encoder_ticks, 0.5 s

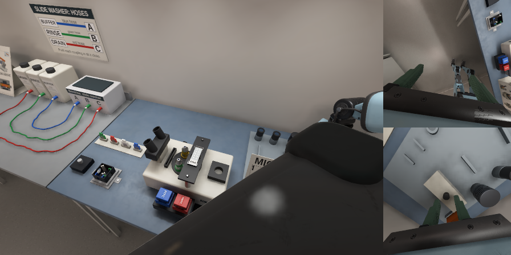R joints 92 100 -114 79 -81 59 -121, 207 -720 95, -1 0 -100, 99 11 -1, 33. L joints 113 68 -76 120 107 -109 56, 348 326 406, 0 -1 -100, 0 -100 1, 110. Torso joints 505. Base. Head -32 44. Camera 100 -44 654, 61 -38 -69, -53 -85 0
3090,3189,752,2942,1129,2716,671,33,3329,2821,1182,3418,3269,812,2682,110,505,0,0,2048,1684,2549

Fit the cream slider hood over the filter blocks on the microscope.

3078,3176,730,2936,1143,2684,672,33,3329,2820,1182,3417,3269,812,2682,110,505,0,0,2048,1682,2550
